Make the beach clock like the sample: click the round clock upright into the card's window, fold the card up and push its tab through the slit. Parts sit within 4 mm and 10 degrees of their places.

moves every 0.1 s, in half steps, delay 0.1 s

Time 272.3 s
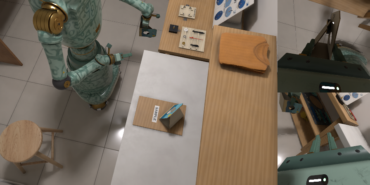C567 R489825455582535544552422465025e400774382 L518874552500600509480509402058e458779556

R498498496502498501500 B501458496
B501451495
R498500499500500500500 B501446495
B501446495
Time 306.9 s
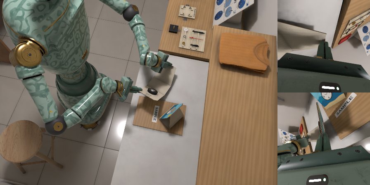C567 R506788377583554511464568437003e411750320 L549798424568570523540439568002e491751480

R503500500495500503500 L491488495500498503500
R504502501491498508500 L482474490498496506500
R506504505489496509500 L476466482496494507500
R505506507488494511500 L472466478496494507500
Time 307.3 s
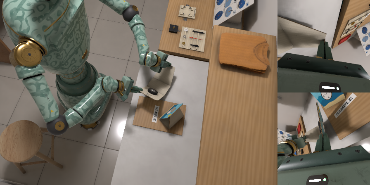C567 R507789378581559509462563433003e414748320 L546793421565573523540441570002e491751478

R506508508488494511500 L470470471496494507500
R508508507488494511500 L469474465495494509514
R508508507489494509500 L469480462496494507500
R505506507491494508500 L472484465498494506500
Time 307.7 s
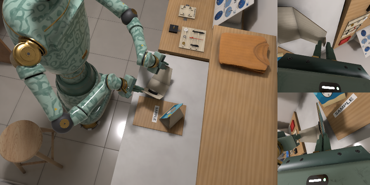C567 R509791379575566507460554426003e420746322 L540788414559577524540446574016e488751471

R502504504493496505500 L480486474497496503500
R500502503496498505500 L488488487496498502500
R502498504497500503500 L493490496492500506500
R502496507495500503500 L497492500486500509500
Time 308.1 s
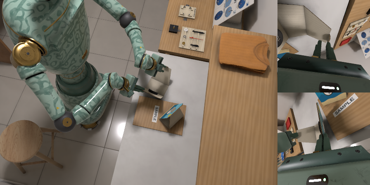C567 R510791380573568506460550423003e422745323 L537785411556580522541450576016e487751468

R503494508490500505500 L500492503477500514500
R505494510488500505500 L502492504471500517500
R504494511488500505500 L503492505469498520500
R504494511488500505500 L503492503467498522500
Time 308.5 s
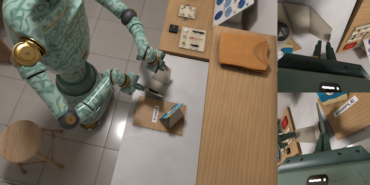C567 R511790382570571501458542420003e427745326 L537784411545589507545471584016e489752475

R506494511488500505500 L503490503467500522500
R506494511486500507500 L503490505469500520500
R505494512486500507500 L503490505469500520500
R507494514485500508500 L505492507470500522494
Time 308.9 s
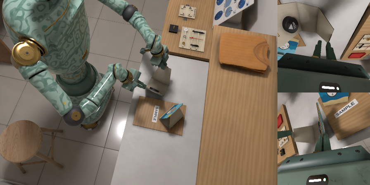C567 R512789384567574494456533416003e433744330 L538782412530594485547499588016e490752482

R510496519479500511500 L507496514472500523500
R512494526472500513500 L511500523475502526494e497506527
R515494532468500515500 L515502529475502529497
R515494532468500515500 L515504529476502527500
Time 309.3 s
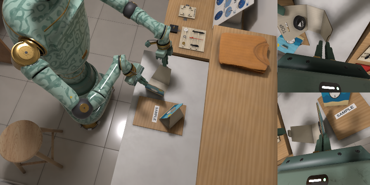C567 R515788389559578480454512412003e443742340 L540781416512593467546525585004e491753488

R513496528472500513500 L512504526480504523497
R510496519478500510500 L507500519485502517500
R505496510488500505500 L504498511492500509500
hold
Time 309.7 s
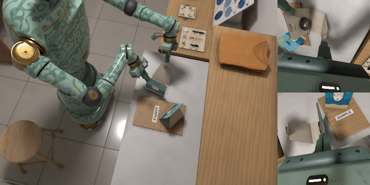C567 R517787394553579468453495412003e449740351 L543782421499590456543540581000e491752491

hold
hold
hold
hold
R499500502
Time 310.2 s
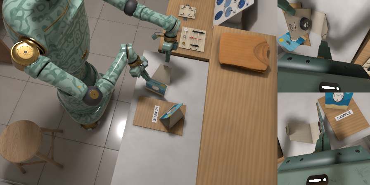C567 R517787394553579468453495412003e449740351 L542782420499590456543540581000e491752491

hold
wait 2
L502518504492504509500
R500502503499500502500 L504536511484506518500
L505548515479506524500
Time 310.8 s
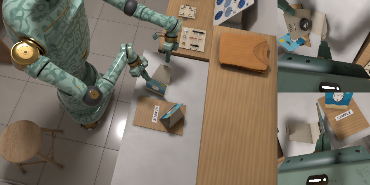C567 R517788394552579467453494412003e450740351 L543786421492587452542547578000e491753491

R500500503497500500500 L507550514478506526500
R500500500497500500500 L498546499475506523500
R500500500 L490536484474504517500
L482518466481502513500
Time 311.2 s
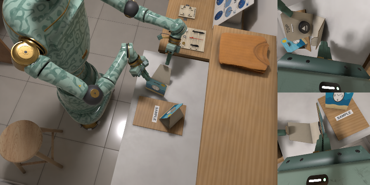C567 R517788394552579466453493412003e450740352 L543795421476575438535566566000e491752487

L476496455489500506500
L472486446
L471488445
L471494442
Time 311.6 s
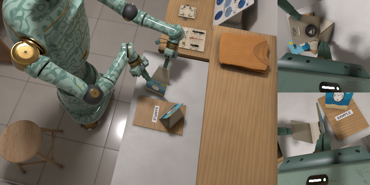C567 R517788394552578466453493412003e450740352 L538794411474571434533570563000e489754483

L472504444
L477512453
L482514466
L489508482
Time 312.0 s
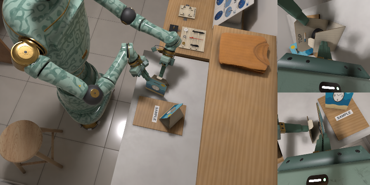C567 R517788394552579466453493412003e450740352 L533796401474571434533570563000e487755477

hold
hold
hold
R500500503496500502500
R503500505495500503500 L500498503
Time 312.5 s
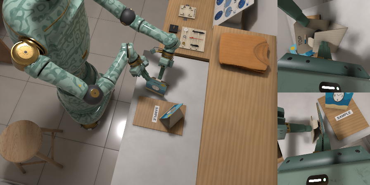C567 R517788394552579466453493412003e450740353 L532796400474571434533570563000e486756477

R503500508492498503500
R503500508492498503500 L500498503
R502500507493500502500 L500498503
R503500505496500502500
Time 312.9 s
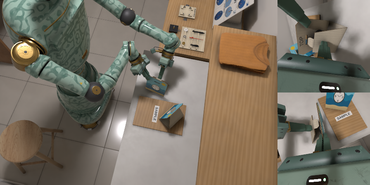C567 R518788396550578462454486412003e452740357 L532796401474571434533570563000e487756478

hold
hold
R500498500500500500500
hold
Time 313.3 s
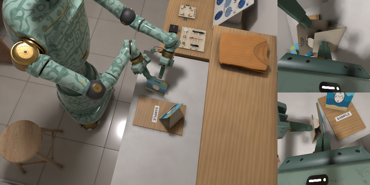C567 R518788396549578461454484413003e452740358 L532796401474571434533570563000e487756478

hold
hold
R500500503497500500500
R502500504494500500500 L498500499
R502500507493500502500 L498500499
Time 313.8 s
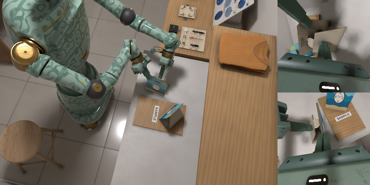C567 R519788397548577459454482413003e453740359 L532796401474571434533570563000e487756478

R503500508492500503500
R503500508492498503500
R503500508492498503500
R503502508492500503500
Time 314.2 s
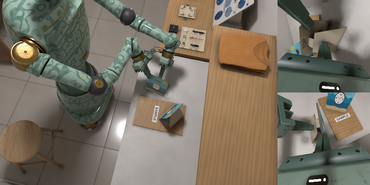C567 R519789398546576454455475414003e454739364 L532796401474571434533570563000e487756477

R503502508492500503500
R503500508492500503500
R503500508492500503500
R503502508492500503500
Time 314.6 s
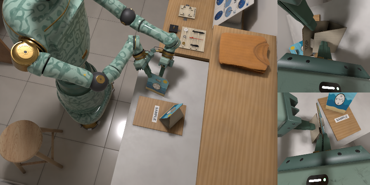C567 R520789400543575449456469416003e456739369 L532796401474571434533570563000e487756477

R503502508493498502500
R503502508495498503500
R502502507496500502500
hold
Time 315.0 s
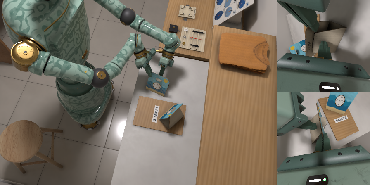C567 R521790401541573446457463418003e456739374 L532796401474571434533570563000e487756477

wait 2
R502500501500498500500
R502500501500498500528
L499496502
L500494503
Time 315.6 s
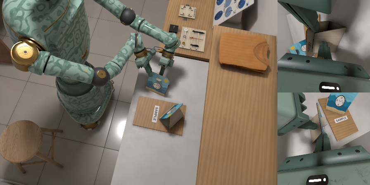C567 R521790401541573446457463418003e456739374 L532796401474571434533570563000e487756478

L502488510
R497498503500500500500 L507482517500500500540
R488482514e503492503 L509470524
R478462528e506488505 L510458528
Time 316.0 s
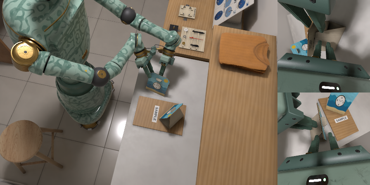C567 R520789403541573446457463418031e456738374 L534792404474571434533570563040e488755480

R467444540 L512448532
R462436546 L512444535
R467440540e511470518 L509448529
R474456530e515458513 L507460522
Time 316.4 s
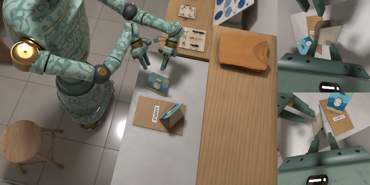C567 R514776412542573446457464417031e458734377 L536781411474571434533570563040e490753486

R484476515e512468508 L504480511
L500494503
hold
hold
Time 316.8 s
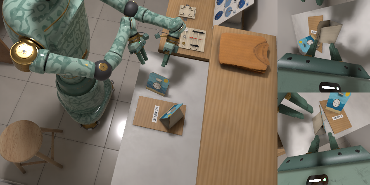C567 R512773414541573446457463417031e460730378 L537779412474571434533570563040e491752487

hold
hold
hold
hold
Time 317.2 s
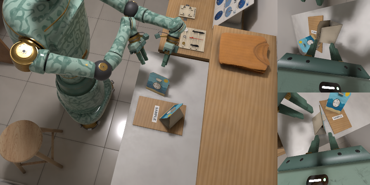C567 R512773414541573446457463417031e460730378 L537779412474571434533570563040e491752487

hold
hold
hold
hold
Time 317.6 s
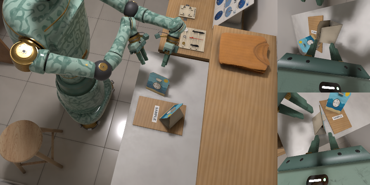C567 R512773414541573446457463417031e460730378 L537779412474571434533570563040e491752487

done
